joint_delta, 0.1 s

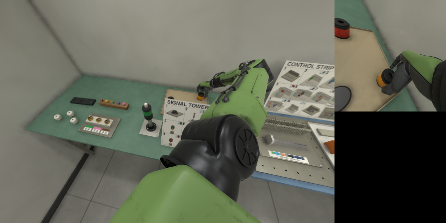R joints -55 85 54 24 103, 269 -717 55, -1 2 -100, 93 -37 -2, 41, tips 15 8 125, 15 86 125, 7 43 74, -10 40 66. Torso joints 697. Base. Head -52 54. Camera 95 -58 682, 36 -46 -81, -79 -61 0

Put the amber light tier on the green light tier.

R506490522455503495t500505500i500492501m500500499r500501499 E501500
